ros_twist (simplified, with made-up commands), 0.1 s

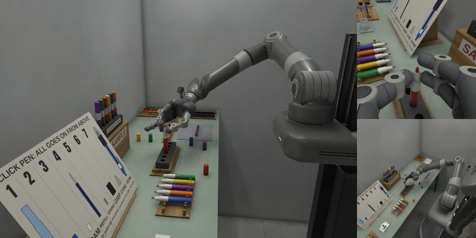R 566 -36 146, 37 84 -39, 92 -40 2, 8, tips 0 -17 176, 30 10 177, 0 15 179, -30 104 172. Base. Camera 365 950 522, 15 -94 -32, -99 -15 -1

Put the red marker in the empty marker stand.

twist: {linear: {x: 0.000, y: 0.000, z: -0.059}, angular: {x: 0.00, y: 0.00, z: 0.00}}
gripper: {position: 0.000}
thumb: {thumb_x: 0.000, thumb_y: 0.000, thumb_z: 0.000}
index: {index_x: 0.000, index_y: 0.000, index_z: 0.000}
middle: {middle_x: 0.000, middle_y: 0.000, middle_z: 0.000}
ring: {ring_x: 0.000, ring_y: 0.000, ring_z: 0.000}
cmd_vel: {linear: {x: 0.000, y: 0.000}, angular: {z: 0.00}}
